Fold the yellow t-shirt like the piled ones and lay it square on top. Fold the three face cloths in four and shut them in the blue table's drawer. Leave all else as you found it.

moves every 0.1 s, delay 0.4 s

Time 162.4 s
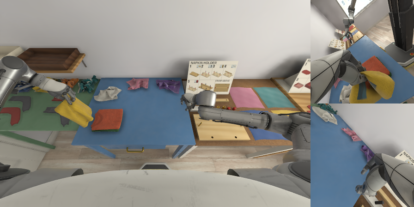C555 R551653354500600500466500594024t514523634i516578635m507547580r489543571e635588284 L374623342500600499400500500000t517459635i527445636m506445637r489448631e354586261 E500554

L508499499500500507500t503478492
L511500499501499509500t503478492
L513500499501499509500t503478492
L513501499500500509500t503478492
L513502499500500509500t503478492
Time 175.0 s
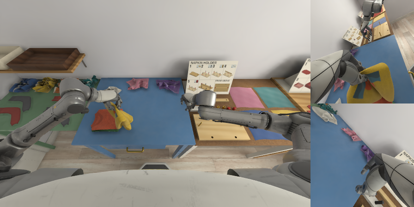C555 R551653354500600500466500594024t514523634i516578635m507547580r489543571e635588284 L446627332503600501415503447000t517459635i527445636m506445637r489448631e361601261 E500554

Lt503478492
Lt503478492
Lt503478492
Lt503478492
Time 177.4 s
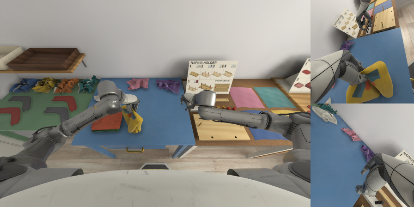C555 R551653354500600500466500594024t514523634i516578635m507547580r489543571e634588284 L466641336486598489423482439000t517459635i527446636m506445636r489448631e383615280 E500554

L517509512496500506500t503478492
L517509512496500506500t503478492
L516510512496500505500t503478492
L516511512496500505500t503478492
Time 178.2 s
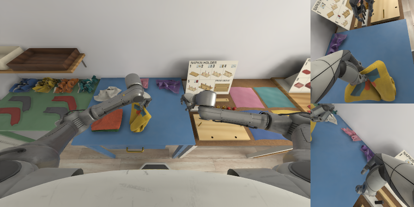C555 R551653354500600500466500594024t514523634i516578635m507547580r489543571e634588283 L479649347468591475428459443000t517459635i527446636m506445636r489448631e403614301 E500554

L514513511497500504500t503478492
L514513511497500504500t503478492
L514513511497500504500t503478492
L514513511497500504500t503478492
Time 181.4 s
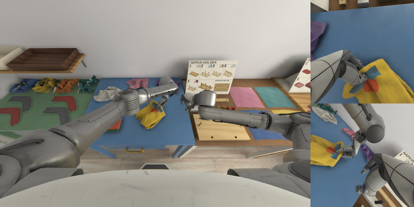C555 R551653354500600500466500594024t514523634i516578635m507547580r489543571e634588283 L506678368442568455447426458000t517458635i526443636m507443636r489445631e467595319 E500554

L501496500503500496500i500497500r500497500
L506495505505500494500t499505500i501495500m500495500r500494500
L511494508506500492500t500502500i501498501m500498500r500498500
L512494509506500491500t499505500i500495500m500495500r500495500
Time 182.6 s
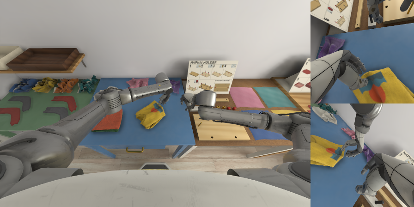C555 R551653354500600500466500594024t514523634i516578635m507547580r489543571e634588283 L513670373464589472430454445022t515468634i525430635m507430635r489430631e445598322 E500554

L476486499504498495500t500502500i500498500m500499500r500498500
L474489498503498496500t499505500i500495500m500495500r500496500
L474490498503497496500t500502500i500499500m500498500r500499500
L474491498503497497500t499504500i500496500m500495500r500496500
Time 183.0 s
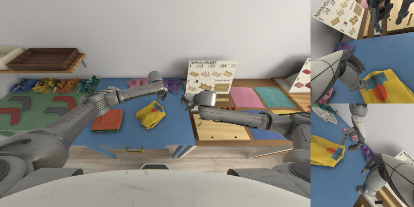C555 R551653354500600500466500594024t514523634i516578635m507547580r489543571e634588283 L509660373478596483426472438030t515472634i525426635m507426635r489426631e428600320 E500554

L474492499502498497500t500501500i500499500m500498500r500498500e474497492
L474493499502498497500t499504500i500495500m500496500r500495500
L473494498503498497500t500502500i500498500m500499500r500498500
L473495498503498497500t499504500i500496500m500497500r500497500
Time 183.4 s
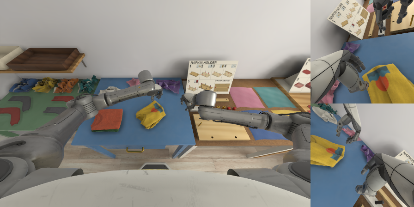C555 R551653354500600500466500594024t514523634i516578635m507547580r489543571e634588283 L500655373485598487427480434038t514476634i525422635m507422635r489422631e415602316 E500554

L473495499503498496500t500502500i500499500m500499500r500499500
L473497499503498497500t500503500i500498500m500497500r500498500
L473499498502498497500
L474499498501498498500i500498500r500498500
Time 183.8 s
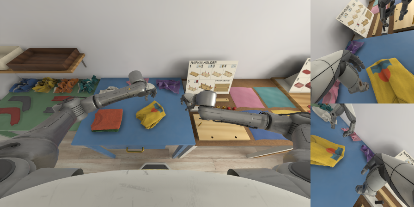C555 R551653354500600500466500594024t514523634i516578635m507547580r489543571e634588283 L489653373490599491429486431045t514479634i525419635m507419635r489418631e404602311 E500554

L474499497501498499500t500502500i500498500m500498500r500498500
L474499497501498499500
L473499496501499499500t500502500i500498500r500498500
L473499496502499499500
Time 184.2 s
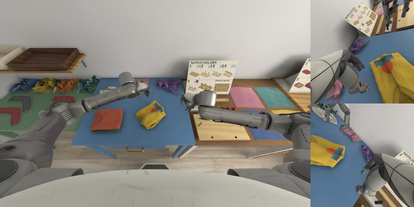C555 R551653354500600500466500594024t514523634i516578635m507547580r489543571e635588283 L478652373495600494430492429050t513482634i525417635m507416635r489416631e394602305 E500554

L474500495501498499500m500499500
L474499495501498499500t500501500i500499500r500499500
L474499495501498499500t500501500i500499500m500498500r500499500
L475499495t500501500
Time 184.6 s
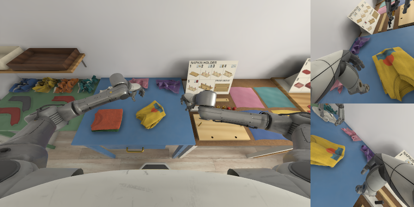C555 R551653354500600500466500594024t514523634i516578635m507547580r489543571e635588283 L467652372496600496432495427054t513484634i525414635m507414635r489414631e385601299 E500554

L474500494501499499500t500502500i500499500r500498500
L474499495501498499500i500499500r500499500
L474500494501498499500i500498500m500499500r500498500
L475499494501499499500r500499500
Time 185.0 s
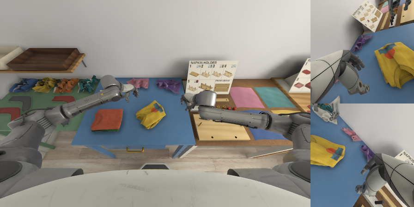C555 R551653354500600500466500594024t514523634i516578635m507547580r489543571e635588283 L456652371498600498434497425056t513485634i525413635m507413635r488413631e377599293 E500554

L479500495501499499500
L488499497
hold
hold
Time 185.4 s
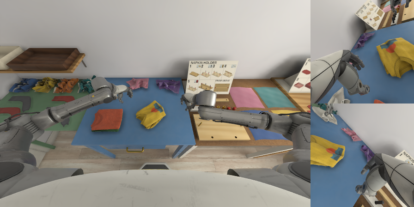C555 R551653354500600500466500594024t514523634i516578635m507547580r489543571e635588283 L445652369500600499435499424059t513486634i525412635m507412635r488411631e370596286 E500554

hold
hold
hold
Lt500502500i499498501m499503499
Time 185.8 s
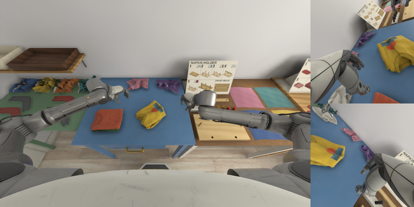C555 R551653354500600500466500594024t514523634i516578635m507547580r489543571e635588284 L441652368501600500436500423059t512486634i525411635m507412635r488411631e367594282 E500554

Lt499508501i497490502m499518491r500512497
Lt497516501i494483501m499534473r499534482
Lt497520499i494483499m500536456r500545455
Lt498515498i496487497m499523458r501531448
Lt499508498i496493498m500509476r502512464
Li497496499r501502486
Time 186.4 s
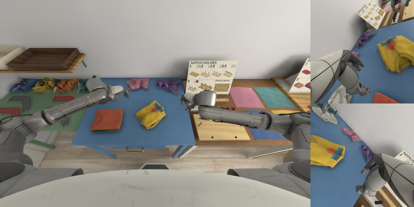C555 R551653354500600500466500594024t514523634i516578635m507547580r489543571e635588284 L441652368500600500436500423062t512491635i523404637m506423630r488418630e367594282 E500554

Lm501500495r500500494
Rt500501500 Lt500499500i499502500r500499495
R492500496501502501500 L504501498500502500500t500496501i500504501r500499496
R482502492501504501500i500499500 L508503497500505499500t500498500i500501500
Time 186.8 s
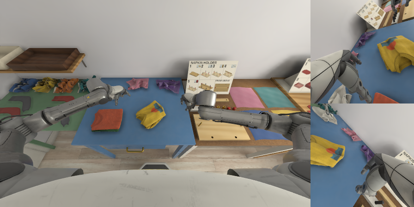C555 R551653354500600500466500594024t514523634i516578635m507547580r489543571e635588284 L441652368500600500436500423072t509509633i518389635m506453585r489457577e367594282 E500554

R476504490501505501500t500501500 L511504496499506499500t500498500
R474504489501505501500t500501500 L511505496499507499500t500493501i500501500m500500498r500500499
R475504489501505501500 L511505495499507499500t500498500i500496499m500500499r500500501e503497508
R475503490501505501500t500501500i500499500e481519507 L511504495500507499500t501496500i500498499
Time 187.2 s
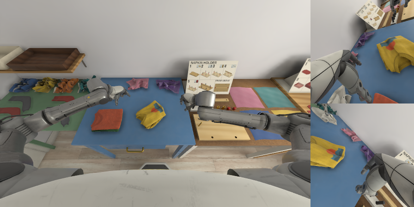C555 R549653353499600500467500595023t514523634i516578635m507547580r489543571e634589284 L442652368501600500434500425068t509507634i516395636m507453581r489456571e367594283 E500554

R475503490501505501500t500504499i500497499e480518508 L511504496500506498500t501498499m500500501r500500501
R476503490501505501500t500501500i500499500 L511505496499506498500t501496500i500500499
R476504490501505501500t500502500i500498500 L511505496499507499500t501496500i500501498
R477504490501505502500t500506499i500494499m500500498r500500499 L511504496499507499500i500497499
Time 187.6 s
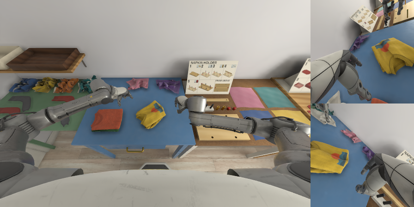C555 R538655349498600502475498597022t514524634i516577635m507547580r489543571e627599285 L447655366502600499427501432062t510503634i516396637m507453579r489457571e368594285 E500554

R477504490501505502500t500501500i500499500m499500500r500500501 L510504496499506499500t500492501i500499500m500500499r500500498
R478503491501505501500t500503500i500497500r500501500 L510504495500506499500t500498500i500496499m500499500r500500499
R478503491501506501500t500498501i500502501m500500501r500500501 L510504495500507498500t501496500i500502499m500500501
R478503491501505501500t500501500i500499500e477515504 L510504496499507498500i500505499m500500501r500500501
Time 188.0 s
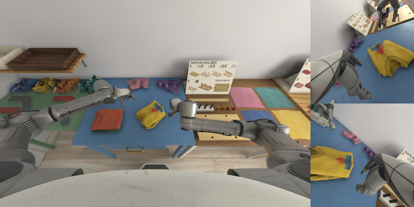C555 R528657345497600503482496598019t515526634i516576635m507547580r489543571e619608287 L452657365504600498421501439057t511499634i516399637m507453580r489457572e370594287 E500554

R479503491501505501500t500499500e478513504 L510504497499506499500t501497500i500509500
R480504491501505501500e477513502 L510504497499506499500t501496500i500510500
R481504491501505501500 L510503496499507499500i500510500
R481503491501505501500t500501500i499500500 L509503496500507499500t501496500i500503500
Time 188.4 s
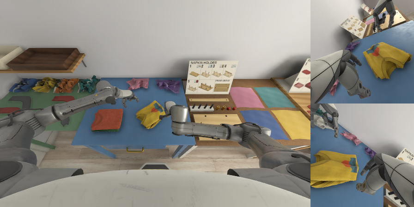C555 R518658342495600505491495599016t515529634i517574635m507547580r489544571e609616287 L456659364506600496415503447053t511494634i516398636m507453580r489457571e372594290 E500554

R482503492500505501500t500502500i500499500 L508504497500507499500t501497500i500503500
R483503493501505501500t501507499i501494499m500500499r500500498 L508504497499506499500t501497500i500504500
R484503493501505502500t500501500i500499500m499500500r500500499 L509504497499506499500t501497500i500504500
R485503493501506502500t500502500i500498500 L508503497499507498500t501496500i500504500
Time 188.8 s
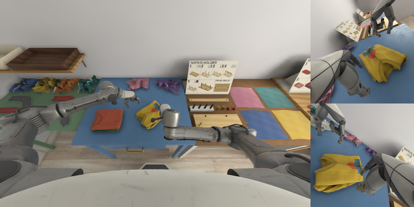C555 R510660339494600506498493600016t515528634i517573635m507547580r489543572e600622287 L460661362507600494410503456043t512490634i516410636m507453581r489457571e374594293 E500554

R486504493501506501500t499498501i499502501m500500501r500500501e481507499 L507503497499507498500t501494500i500505500
R486504494501505501500t499500500i499500500 L507503496500506499500t501497500i500505500
R487503495501505501500t500506499i500494499m500500499r500500499 L507504497500506499500t501495500i500505499
R488503494501505501500t500501500i500499500m500501500r500500501 L506504497499507499500t501498500i500506499
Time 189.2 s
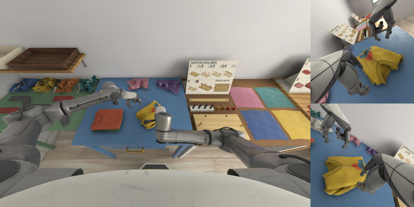C555 R502662336492599508506493600011t516532634i517570635m507547579r489543570e591627286 L463664361508599493407505464038t512487634i516413636m507453581r489457571e377594295 E500554

R489503494501505501500t500502500i500499500r500501500 L506503498499507499500t501495500i500505500
R491503495501505501500t500498501m500500501r500500501 L506503498499507499500i500504500
R492503496501505502500t500499500i500499500 L505503498499506499500t501494500i500504500
R493503496501505502500i500500501 L504503498499506499500i500505500
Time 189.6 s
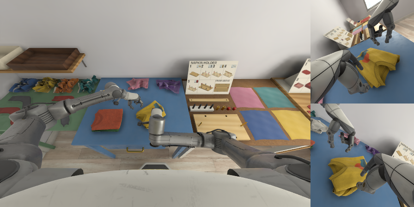C555 R496663334491599510514492599008t516534634i516569635m507547579r489543571e583631285 L466666360509599491404507474029t513481634i517419635m507453581r489457571e379595298 E500554

R495503496501505501500t500502500i500499500 L504503498500506499500
R495503497501505501500t501507498i501494498m500500498r500500498 L504503498500507499500t501496500i500504500
R497504498501505501500t500501500i500498499m499500500r500500499 L503503498499507499500i500505500
R498504498501505501500m500500501r500500501 L502504498499507499500t501497500
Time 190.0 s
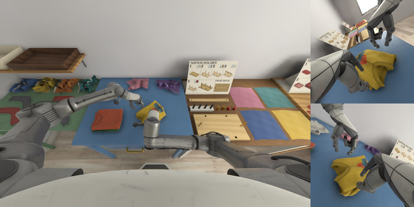C555 R492665333490599512522491597009t516533634i517569635m507547580r489543572e577634282 L468668360510599489402508483022t514476634i517424635m507453581r489457571e382595300 E500554

R499512499501504501500i499502501m500500501r500500501e496502498 L502511498t501497500i500504500
R499523499e499502497 L503521497500502500500t501496500e511509503
R499530501e500502496 L503527496e512511501
R500531502e499502496 L503526497t501496500
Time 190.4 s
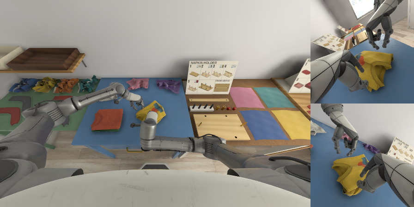C555 R490667332490599514529490595004t516536634i517566634m506547579r489543570e572636280 L469669359511599487401510493015t515472634i517430635m507453581r489457571e385597302 E500554

R501521502e500501498 L501517498t500498499i500504499m500500499
R501508500 L501507498t500492498i501510497m500500497r500500497
Lt501487496i502516495m500500496
Lt501487496i502514495r500500497
